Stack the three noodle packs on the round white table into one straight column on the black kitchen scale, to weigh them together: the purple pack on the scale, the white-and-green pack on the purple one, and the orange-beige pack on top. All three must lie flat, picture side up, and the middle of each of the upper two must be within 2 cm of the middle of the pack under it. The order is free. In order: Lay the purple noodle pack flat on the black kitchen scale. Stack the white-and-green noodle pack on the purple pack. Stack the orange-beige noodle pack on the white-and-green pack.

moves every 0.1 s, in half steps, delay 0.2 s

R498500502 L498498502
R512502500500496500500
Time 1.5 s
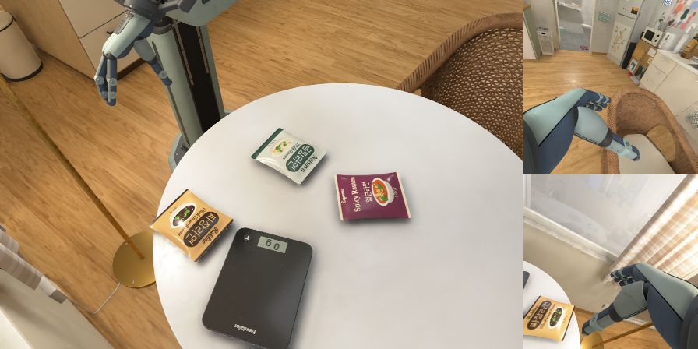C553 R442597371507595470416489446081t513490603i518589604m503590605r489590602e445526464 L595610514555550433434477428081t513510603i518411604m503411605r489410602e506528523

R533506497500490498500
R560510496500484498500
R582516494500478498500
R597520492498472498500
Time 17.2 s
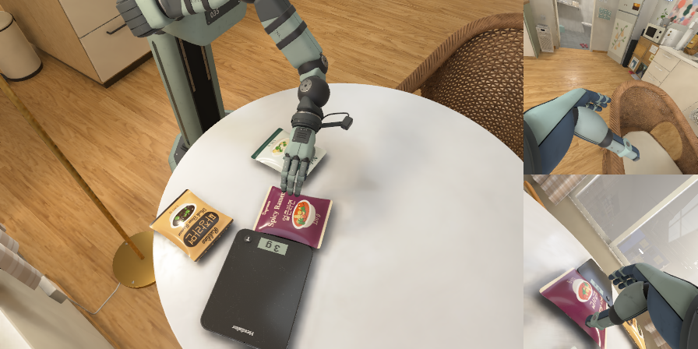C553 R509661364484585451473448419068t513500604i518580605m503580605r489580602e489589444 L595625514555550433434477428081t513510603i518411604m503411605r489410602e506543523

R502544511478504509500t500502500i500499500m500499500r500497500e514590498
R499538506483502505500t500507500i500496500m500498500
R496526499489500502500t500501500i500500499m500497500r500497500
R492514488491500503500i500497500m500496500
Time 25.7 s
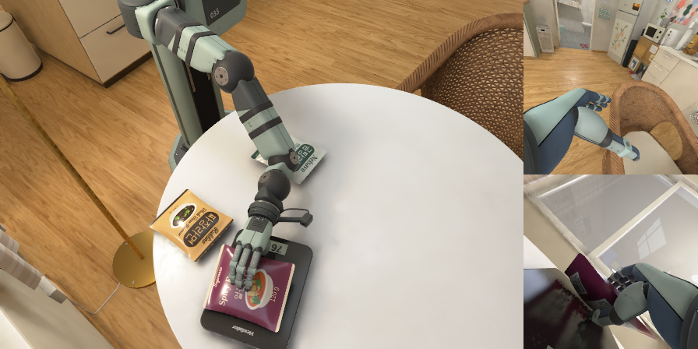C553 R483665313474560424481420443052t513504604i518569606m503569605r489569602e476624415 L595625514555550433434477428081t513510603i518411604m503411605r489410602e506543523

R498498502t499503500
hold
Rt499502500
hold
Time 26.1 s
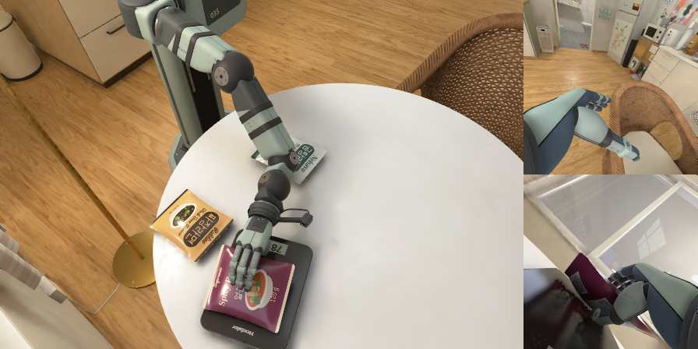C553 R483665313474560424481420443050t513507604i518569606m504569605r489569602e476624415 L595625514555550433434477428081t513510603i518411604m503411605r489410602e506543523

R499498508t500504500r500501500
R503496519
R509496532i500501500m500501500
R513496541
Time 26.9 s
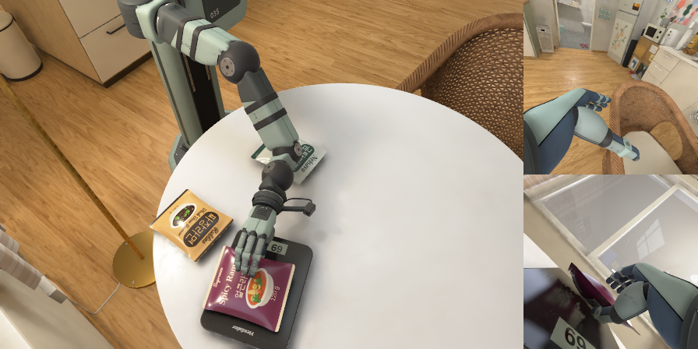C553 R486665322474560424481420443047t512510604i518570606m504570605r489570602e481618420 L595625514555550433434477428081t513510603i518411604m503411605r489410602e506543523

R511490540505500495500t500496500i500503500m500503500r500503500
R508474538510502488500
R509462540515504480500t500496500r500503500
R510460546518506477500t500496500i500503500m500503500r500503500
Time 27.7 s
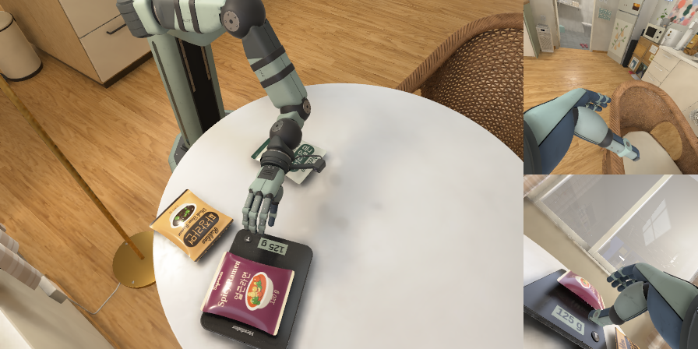C553 R492657342485575435465435433058t513504604i518575606m504575605r489575602e484590430 L595625514555550433434477428081t513510603i518411604m503411605r489410602e506543523

R518500596523506473500t500497500i500503500m500503500r500502500
R518500596523506473500t500494500i499505500m500505500r500505500
R518500596523506473500t500497500i499503500m500503500r500503500
R518500598525506474500t500495500i500505500m500505500r500506500
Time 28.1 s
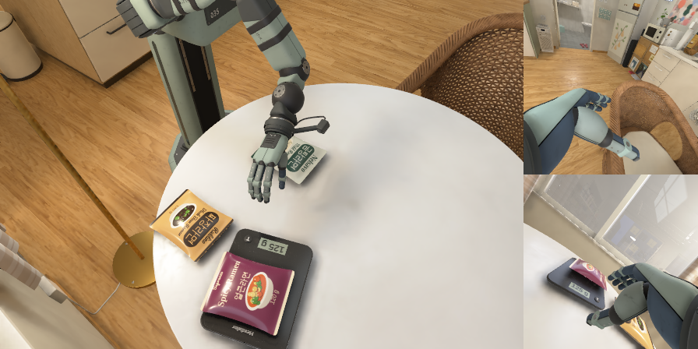C553 R497656362499586448451454425068t512499604i518580606m504580605r489580602e480576436 L595625514555550433434477428081t513510603i518411604m503411605r489410602e506543523

R516500598525504472500i500502500m500503500r500503500
R516500596523504471500t500495499i500505499m500506500r500505500
R516502588520504475500t500498500i500502500m500503500r500503500
R514502571517504481500t500496499i500504499m500505500r500504500
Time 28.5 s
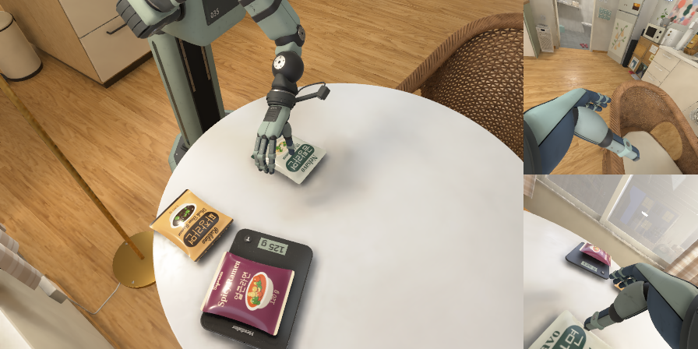C553 R501657384515592463442478422079t512494604i518585606m504584605r489585602e474565439 L595625514555550433434477428081t513510603i518411604m503411605r489410602e506543523

R508500548513504486500
R502500523
R499500506502500498500
hold
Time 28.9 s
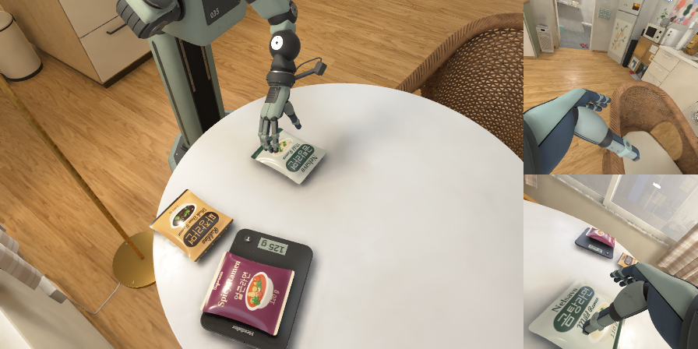C553 R504657397527592472438494422081t512490603i518588605m503590606r489590602e471562440 L595625514555550433434477428081t513510603i518411604m503411605r489410602e506543523

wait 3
R498500500
R498500498
hold
hold
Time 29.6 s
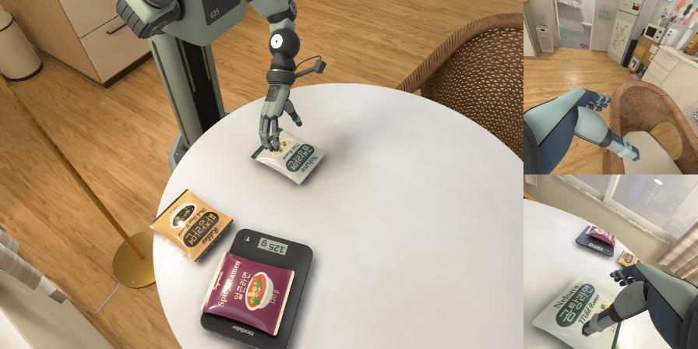C553 R504657397526592473438494422081t512489603i518588605m503590606r489590602e471562440 L595625514555550433434477428081t513510603i518411604m503411605r489410602e506543523

hold
R504520499500498500500
R512540498500496500500
R515548496
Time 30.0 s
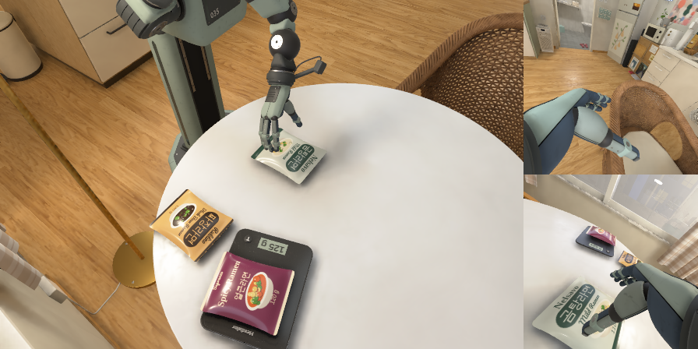C553 R505660397526593473439494421081t512489603i518588605m503590606r489590602e472563439 L595625514555550433434477428081t513510603i518411604m503411605r489410602e506543523

R511544496
R504536499
R500528500500498500500
R498520500
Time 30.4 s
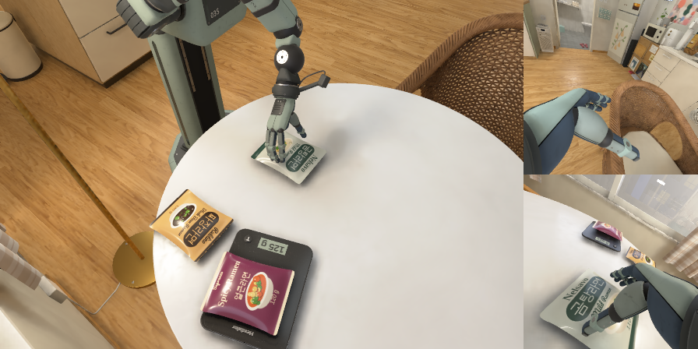C553 R507669396526593473440494421081t512489603i518588605m503590606r489590602e478570438 L595625514555550433434477428081t513510603i518411604m503411605r489410602e506543523

R498514500
R498510502
Rm500499500
Rt499502501
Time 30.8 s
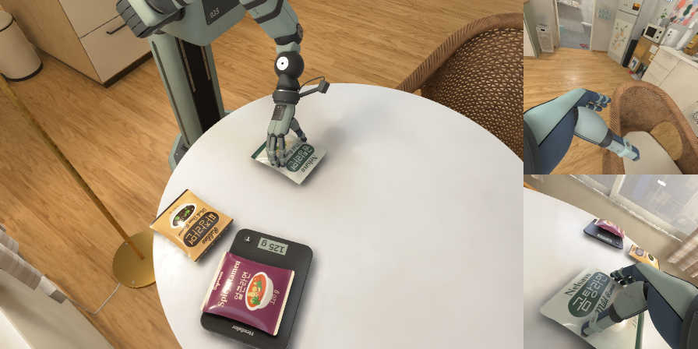C553 R507670396527592473440494420081t513488603i518588605m504591605r490592601e479572438 L595625515555550433434477428081t513510603i518411604m503411605r489410602e506543523

Rm499498500
R498506500t499503501r499497501
R494508485500496498500t499504501
R488508465500492498500r499497502
R479506442500486500500t498506502r500497502
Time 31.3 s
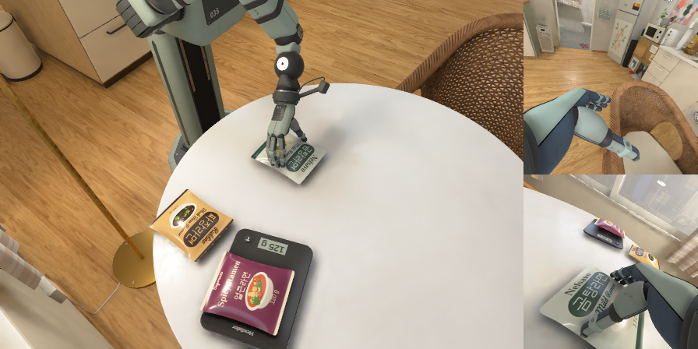C553 R507671395527592473441494420081t513486602i518588605m503590605r489591601e479572437 L595625515555550433434477428081t513510603i518411604m503411605r489410602e506544523

R474506427502480502500t498508503r500497502
R471506420502478500500t497509503r500496501
R469506418500476500500t497511504
R469506418500476500500
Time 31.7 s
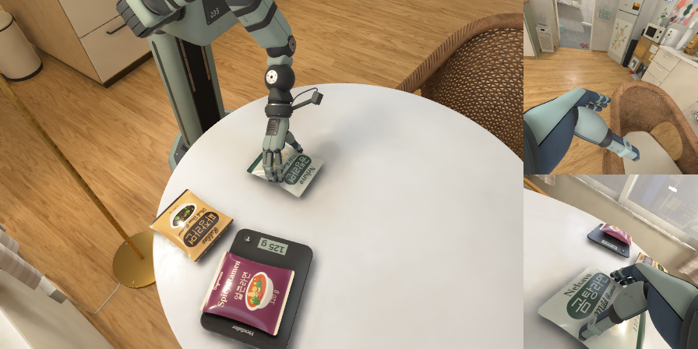C553 R503671382530593477452495413081t514485602i518588605m503590605r490591602e472571428 L595625514555550433434477428081t513510603i518411604m503411605r489410602e506544523

R470504416500476502500t496512504m500498501r500496501
R470504416500478502500t495513504
R471504420498480500500t495513504
R476504439498486500500t495514504
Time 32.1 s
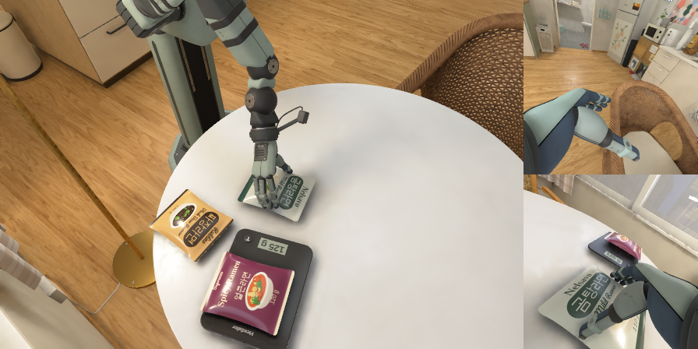C553 R498671363534593484469495405081t514486602i518588605m503590605r489591602e463570417 L595625514555550433434477428081t513510603i518411604m503411605r489410602e506544523

R482504462t495514504r500495501
R490498484t495515504
R495490495t497511503i500499500m500498500r500497501
R496476499m500497500r500496500
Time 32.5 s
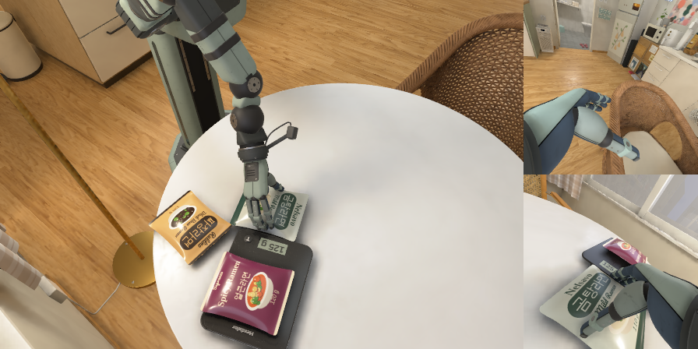C553 R496670357535592485473495404081t513488603i518588605m503589606r489589602e457570413 L595625514555550433434477428081t513510603i518411604m503411605r489410602e506544523

R496464501498500502500t499506502i500499501m500499500r500499500
R500466512492504511500t500503501i500501500r500501500
R504476523486508522500t501499500m500499500r500500499
R509484530481508529500t501500500m500500499r500498500
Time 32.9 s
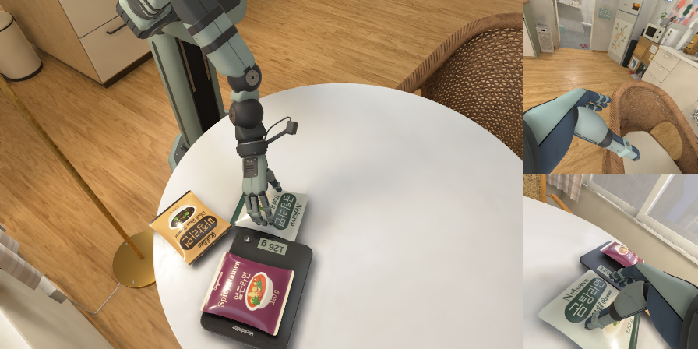C553 R495665357532593483472492404078t512495605i518586605m503587606r489587603e457566416 L595625514555550433434477428081t513510603i518411604m503411605r489410602e505543523

R509488530479508529500t501505501i500497501m500499500r500496500
R507490530479510529500t501500500i500498500m500498500r500499500
R505490529481510529500t500501499i500497500m500495500r500497500
R507490532481510529500t500499499
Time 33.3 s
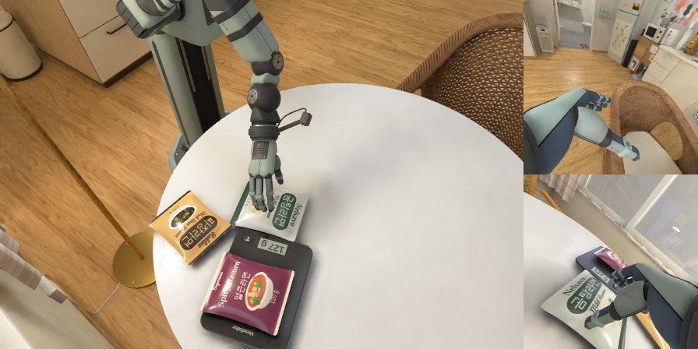C553 R496662363508594466470470410075t513497605i517583606m503586605r489585602e471570427 L595625514555550433434477428081t513510603i518411604m503411605r489410602e506543523

R507492530481508527500t500501499i500501499m500496500r500497500
R506492527482508525500e541542531
R503494521486506520500i500503498e526536513
R500496510492504513500t500504501i500505499m500499500e513524504
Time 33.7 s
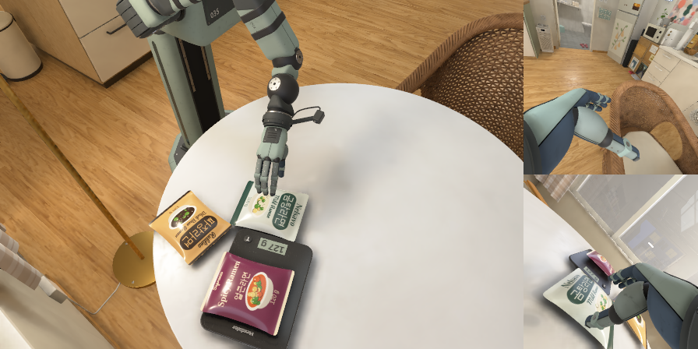C553 R497660368490589455472454416070t513498604i517579607m503581605r490582602e481577437 L595625514555550433434477428081t513510603i518411604m503411605r489410602e506543523

Rt500508501i500502499m500497500
R498498500t500499500i500505498m501500500
R498500502i500501499m500501500
R498502502t500497499i500502499m500499500r500499500
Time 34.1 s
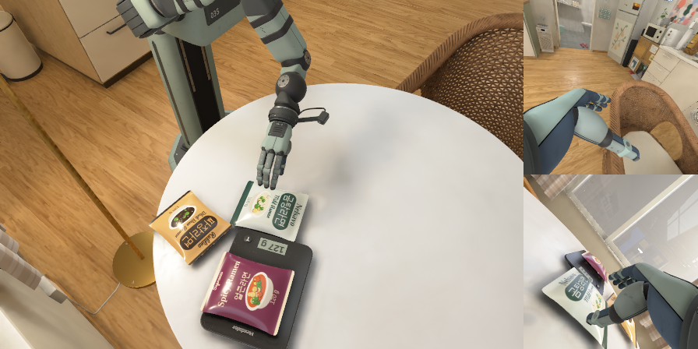C553 R497660369484586452473449418065t513503605i517582606m503580605r490582602e483580438 L595625514555550433434477428081t513510603i518411604m503411605r489410602e505543523

R497512504494500501500i500497500m500499500r500498500
R499524506487498504500t500503500i500499500m500499500r500496500
R498536510483498505500t500511501i500494501m500497500
R496540510481498505500t500503500i500498500r500498500
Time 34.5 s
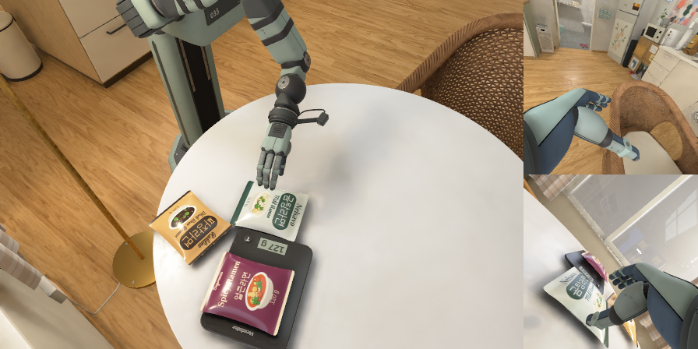C553 R497662369483584448474446420068t513500604i517581605m503579605r490580602e485584439 L595625514555550433434477428081t513510603i518411604m503411605r489410602e505543523

R497534506483498505500i500496500m500496500r500498500
R496524499487498504500t500499500m500497500r500497500
R495518493491498503500i500497500r500497500
R492514485493500503500t500502500i500497500m500497500r500496500
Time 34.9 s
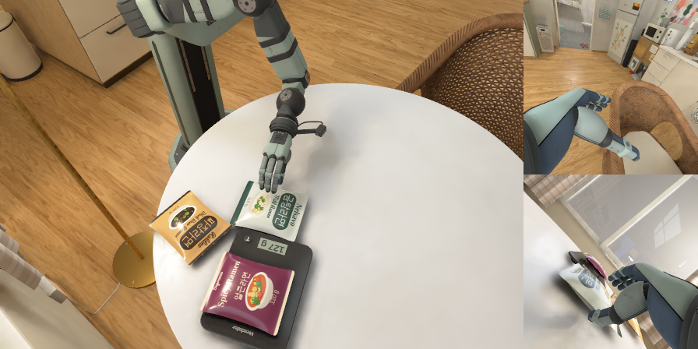C553 R497669370481577439477436427060t513504605i517577606m503576605r490577602e490596441 L595625514555550433434477428081t513510603i518411604m503411605r489410602e505543523

R490508476494500501500i500497500
R486504465494500501500t500503500i500497500m500496500r500497500
R485502459491500503500i500497500r500498500
R483502459491500503500t500499500i501495500m500496500r500496500
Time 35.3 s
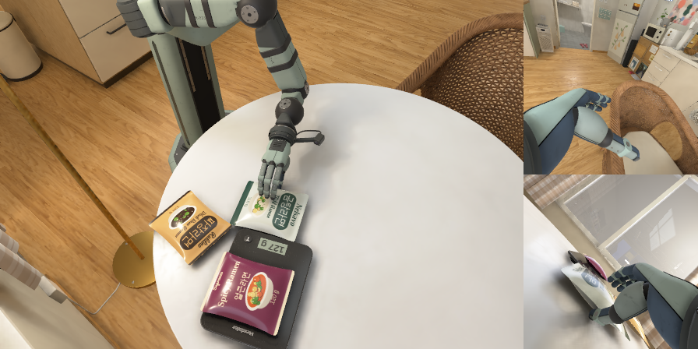C553 R495671365480573435478432430054t513507605i517574606m504573605r490573602e490601439 L595625514555550433434477428081t513510603i518411604m503411605r489410602e506543523

R489498472489500504500i501497500m500495500r500495500
R494494489487500504500i500496500m500495500r500495500
R498492500i500496500m500495500r500495500
Ri500496500m500495500r500495500
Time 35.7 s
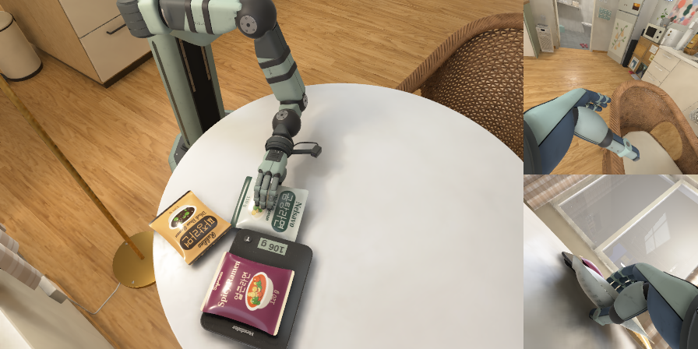C553 R493670359478567429480426436049t513506605i518569606m504567605r490567602e490606437 L595625514555550433434477428081t513510603i518411604m503411605r489410602e506543523

R498494500i500495500m500495500r500495500
Ri500495500m500495500r500495500
Ri500494500m500495500r500495500
Ri500494500m500495500r500495500
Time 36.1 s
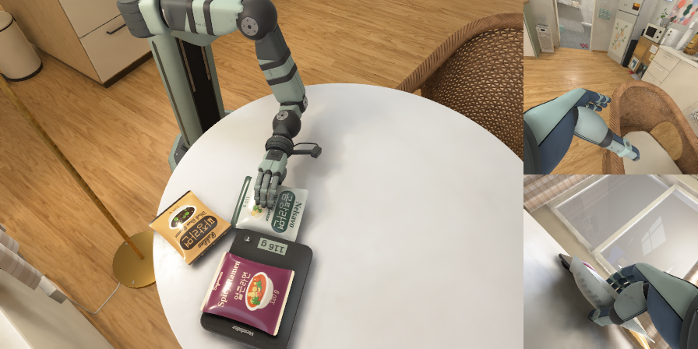C553 R493670359478567429480425436045t513505605i518564606m504561605r490562602e490606438 L595625514555550433434477428081t513510603i518411604m503411605r489410602e505543523

Ri500494500m500495500r500495500
Ri500494500m500499500r500495500
Ri500493500r500495500
Rt500508500i500496499m500498499r500495500
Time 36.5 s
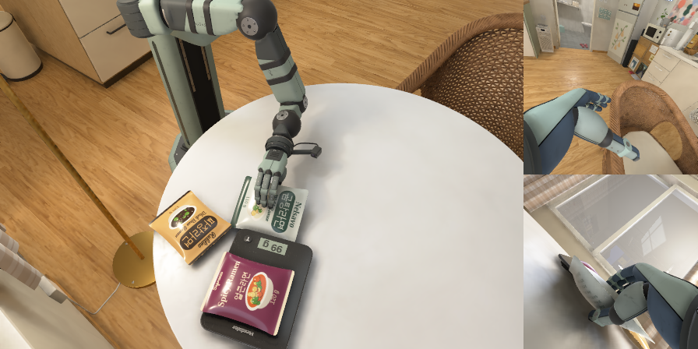C553 R493670359478567429480425436041t513504604i518557606m504558606r490556602e490606438 L595625514555550433434477428081t513510603i518411604m503411605r489410602e505543523

Rt501517499i500493497m500495498r500498499
Rt501525497i499489496m500493498r500496499
Ri499488496m500493498r500495498
Rt501521497i499485496m500490497
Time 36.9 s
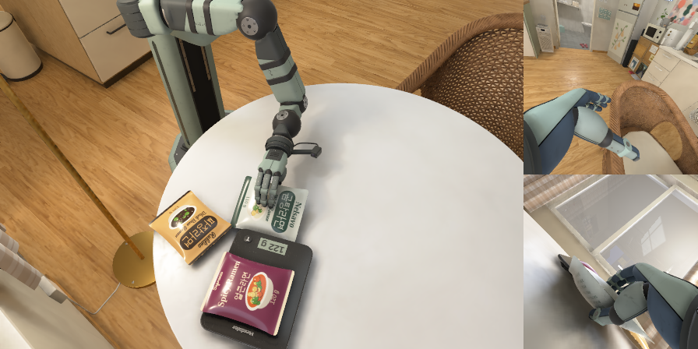C553 R493669359478566428481425437034t513511604i518557605m503557605r489556603e490606438 L595625514555550433434477428081t513510603i518411604m503411605r489410602e505543523

R498492502i500484495r501493498
R498480502
R497462504
R499448504
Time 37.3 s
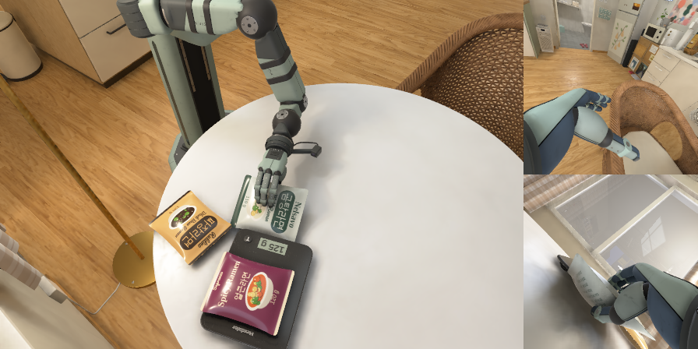C553 R493668359478566429481425436031t513511604i518554605m503555605r490554602e490604438 L595625514555550433434477428081t513510603i518411604m503411605r489410602e506543523

R499438504t500520497i499489497m500494498
R497438504
R497444504
R499456504
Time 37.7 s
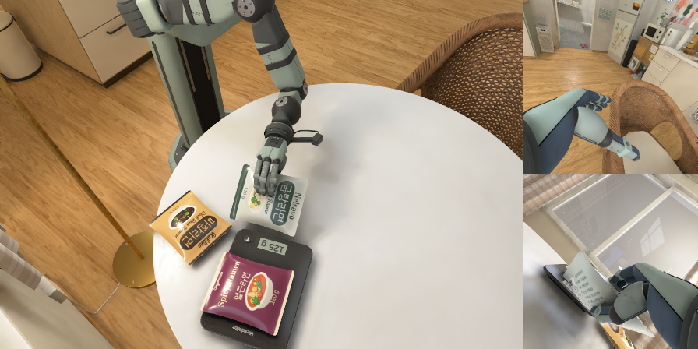C553 R493655360478567429481426436030t513511604i518553605m503553605r490552602e489593440 L595625514555550433434477428081t513510603i518411604m503411605r489410602e505543523

R500474502
R498490500
hold
hold
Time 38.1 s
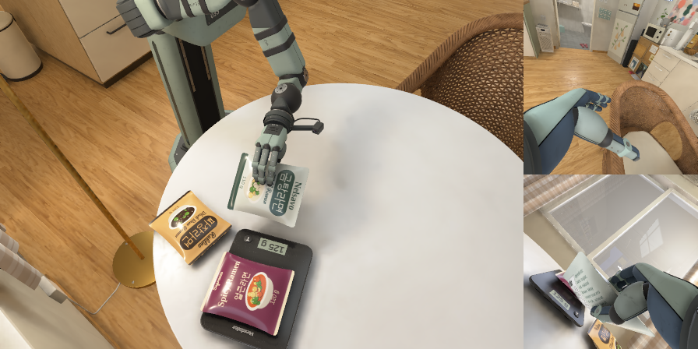C553 R494651360478567429481426436030t513511604i518553605m503553605r490552602e488588441 L595625514555550433434477428081t513510603i518411604m503411605r489410602e505543523

R494498487
R491498468
R485500445496500501500
R482502428493500503500
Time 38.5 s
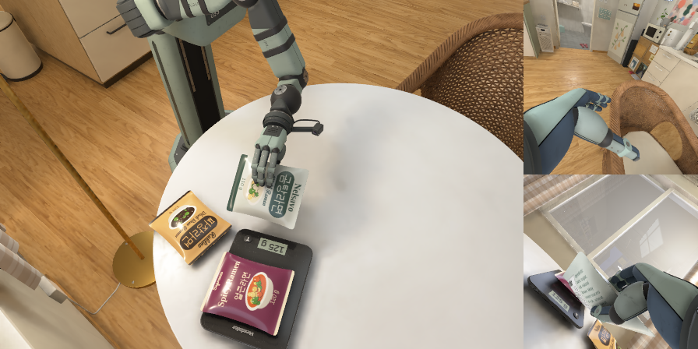C553 R493650357478567429481425436030t513511604i518553605m503553605r490552602e487589439 L595625514555550433434477428081t513510603i518411604m503411605r489410602e505543523

R479504419491502503500
R479504417489502502500
R479504417489500502500
R477502417489500502500
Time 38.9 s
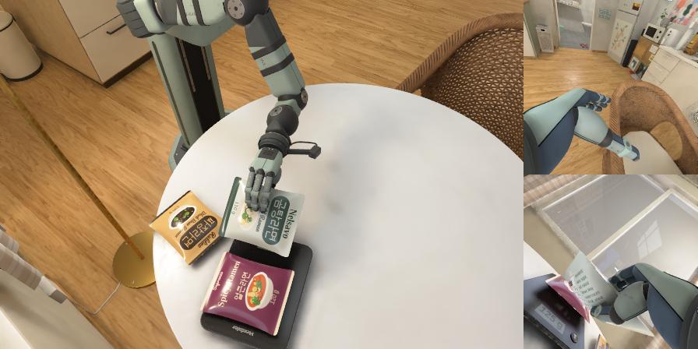C553 R489651341476562425481422441030t513511604i518553605m503553605r490552602e485596430 L595625514555550433434477428081t513510603i518411604m503411605r489410602e505543523

R477502417489502504500t499520497m501494498
R479504417489502504500
R483508430491500503500
R485512445492500501500
